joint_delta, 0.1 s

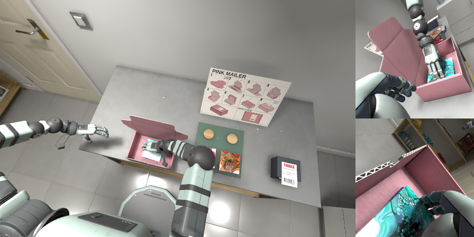R joints 90 5 27 83 -13 -10 -91, 432 20 816, -1 4 -100, 1 100 4, 81, tips 14 -21 98, 18 97 100, 4 96 101, -11 95 99. L joints 132 58 -1 107 -12 -33 -93, 403 277 966, -12 -28 -95, -52 84 -18, 78, tips 12 6 105, 17 -84 105, 4 -85 106, -11 -85 102. Torso joints 831. Base. Camera 253 -172 1819, 38 9 -92, 24 -97 0

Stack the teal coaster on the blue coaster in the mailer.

R501500500501500500500499t498502501i500494502m500498501r500498501 L500500500500500500500501t500500500i500500500m500500500r500500500 B500500500
